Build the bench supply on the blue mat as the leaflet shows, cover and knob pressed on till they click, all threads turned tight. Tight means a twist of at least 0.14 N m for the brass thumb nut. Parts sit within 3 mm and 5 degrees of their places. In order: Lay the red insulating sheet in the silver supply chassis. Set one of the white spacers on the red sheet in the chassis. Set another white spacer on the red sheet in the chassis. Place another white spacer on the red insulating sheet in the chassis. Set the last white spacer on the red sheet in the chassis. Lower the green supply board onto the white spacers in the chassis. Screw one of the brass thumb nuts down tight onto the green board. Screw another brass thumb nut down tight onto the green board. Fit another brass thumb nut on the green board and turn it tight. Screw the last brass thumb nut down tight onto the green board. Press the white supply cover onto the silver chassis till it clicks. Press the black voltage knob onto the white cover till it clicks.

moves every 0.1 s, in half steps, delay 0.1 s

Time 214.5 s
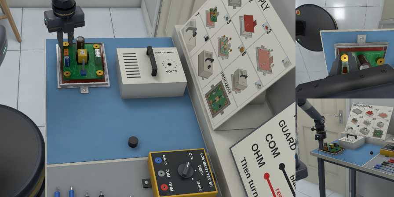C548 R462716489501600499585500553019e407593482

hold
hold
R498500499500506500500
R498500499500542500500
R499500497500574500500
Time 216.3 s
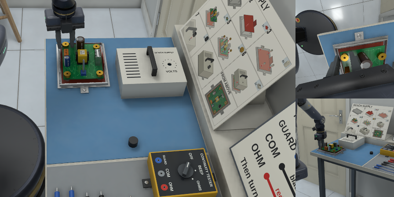C548 R462716489500600498596500528028e407593482

R522438491508502501500
R549440482514502503503
R576454473519504505500
R593468469524504509500
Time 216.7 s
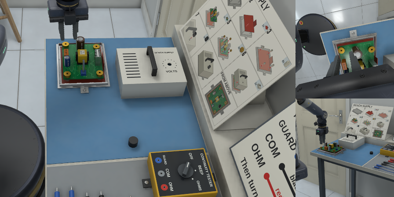C548 R470703486499600505596499527031e405592479

R600476467527504508500
R600476467527504508500
R595476469525506507500
R595476467526506505503
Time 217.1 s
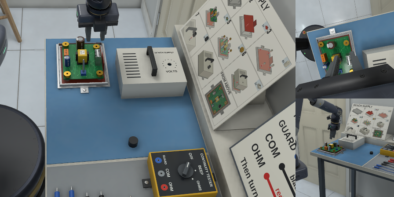C548 R489698480493597523597501524031e419598474

R598476466526504505500
R598478466526504505500
R597484468526506505500
R597488468526506503500
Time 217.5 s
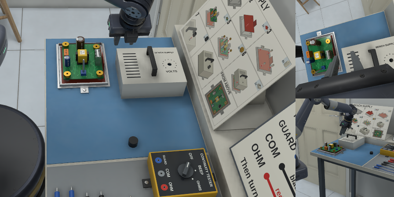C548 R510693473490591541598502521034e438611466

R580492474522504504500
R561494480516504502500
R531498490508502501500
hold
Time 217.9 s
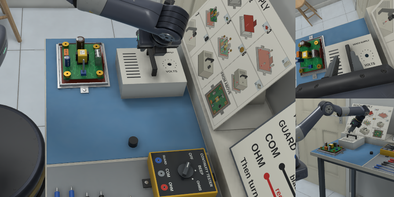C548 R528692467489583555598502517034e453631458

hold
hold
R500518500501502498500
R500536500501504496500
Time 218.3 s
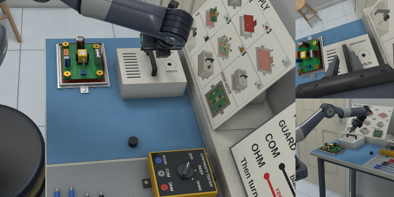C548 R529692467489582556599502517034e455633457

R500542500
R498540499
R498536499
R498526499
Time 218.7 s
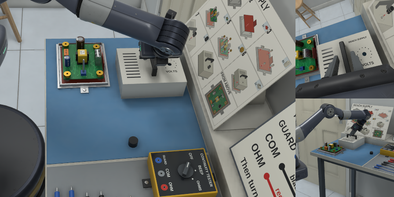C548 R529700467491582557599500515034e455634456

R498514499
hold
hold
R498498499498500499466
